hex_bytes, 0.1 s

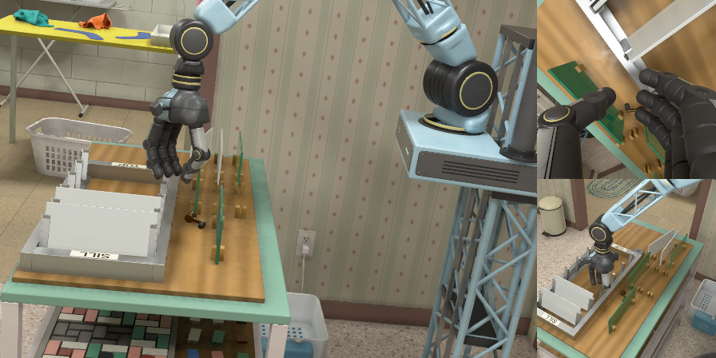R -132 502 1490, 0 100 -9, -81 5 58, 27, tips 0 -27 176, 30 24 178, 0 24 178, -30 24 178. Camera 679, 4 32 95, 99 -13 0

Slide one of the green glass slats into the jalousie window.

7B27957FE7EB7FD70CD2A800800800800800800800800800800800800
